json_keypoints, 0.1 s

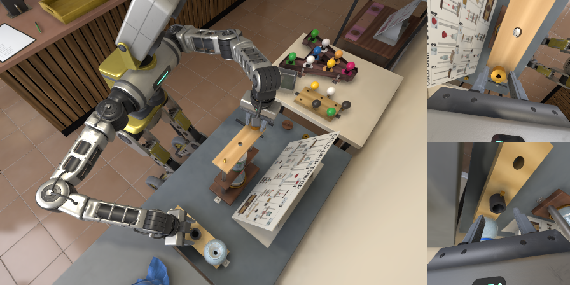R 436 -414 827, 38 18 -91, -42 91 0, 63. L 506 -41 1077, 0 0 -100, -100 7 0, 41. Base. Camera 586 -487 1729, -23 43 -87, 90 44 -2
{"right": {"points": [390.0, -435.2, 935.9, 452.9, -451.4, 826.9, 418.4, -376.2, 827.1]}, "left": {"points": [506.6, -41.1, 1197.0, 475.4, -38.9, 1077.2, 536.7, -42.9, 1076.9]}, "base": [0.0, 0.0, 0.000]}

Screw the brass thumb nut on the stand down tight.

{"right": {"points": [390.1, -435.2, 935.8, 453.1, -451.5, 826.8, 418.5, -376.3, 827.0]}, "left": {"points": [506.6, -40.8, 1197.0, 486.4, -48.9, 1077.1, 525.7, -32.8, 1076.9]}}
